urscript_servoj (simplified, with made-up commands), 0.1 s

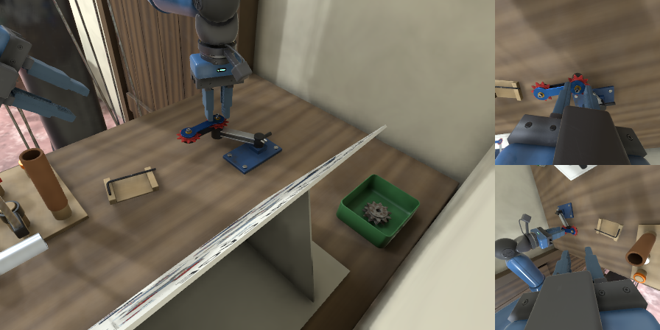R joints 8 -8 122 50 -109 10, 379 -96 1036, 5 72 -69, 4 -69 -72, 30. L joints -8 -10 112 0 -102 167, 368 173 902, 0 0 -100, 36 93 0, 26. Torso joints 797. Base. Camera 808 -184 1276, -51 53 -68, 68 73 6
right: servoj([0.1400, -0.1394, 2.1232, 0.8673, -1.9055, 0.1719])
right: rq_move(174)
left: servoj([-0.1480, -0.1770, 1.9521, 0.0008, -1.7764, 2.9178])
left: rq_move(184)
set_torso([0.797])
set_base([0.000, 0.000, 0.0000])

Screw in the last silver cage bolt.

left: servoj([-0.1480, -0.1764, 1.9501, 0.0007, -1.7756, 2.9171])
left: rq_move(254)
set_base([0.000, 0.000, 0.0002])
